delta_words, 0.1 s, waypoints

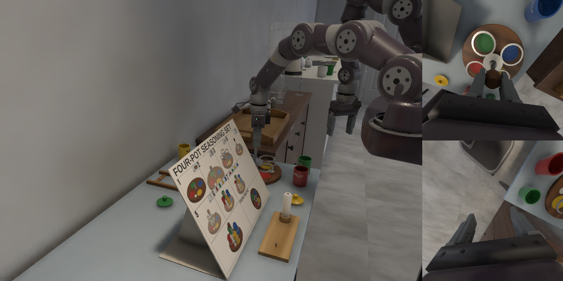R 509 410 1142, 0 100 0, -97 0 -24, 76. L 181 447 1117, 0 100 -1, 12 1 99, 33. Base. Camera 582, 0 37 93, 100 -1 0

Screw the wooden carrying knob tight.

R right 0 L left 1 away 2 cw 28 close 2 B500500499
